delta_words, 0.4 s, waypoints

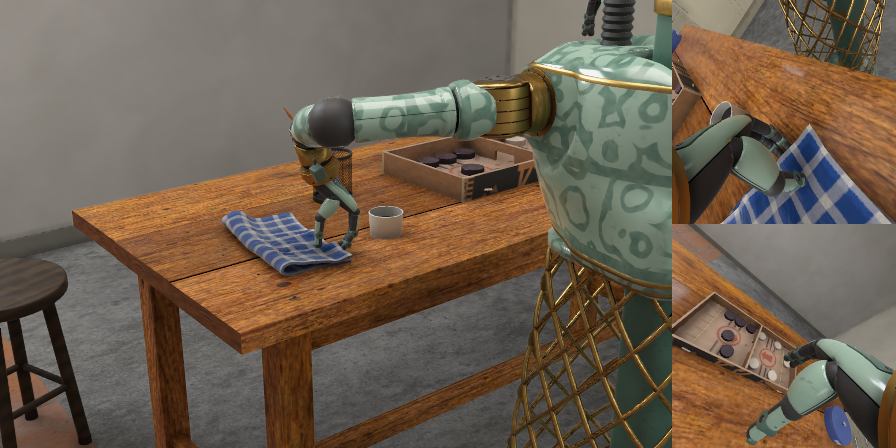R 489 255 1683, 0 100 0, -28 1 96, 81, tips 13 -10 103, 18 89 104, 3 90 105. L -21 554 1403, -31 94 -15, -84 -34 -41, 31, tips 13 -17 104, 18 -61 106, 3 -61 105. Camera 580, -1 35 94, 100 2 0

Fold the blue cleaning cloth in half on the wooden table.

R right 0 L right 8 up 20 away 4 tipaway 1 ccw 4 open 9t500505499i499495500m501495500
